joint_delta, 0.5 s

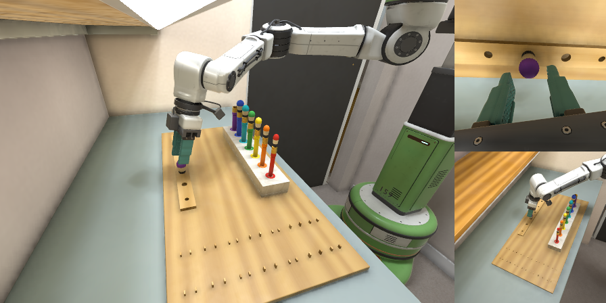R joints 30 92 -103 78 86 -65 35, 1018 35 996, 25 7 -97, -26 97 0, 42. Torso joints 467. Camera 1030 531 1293, -24 -83 -51, -96 28 1

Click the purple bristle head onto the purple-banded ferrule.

R495486479490492522501461 T499
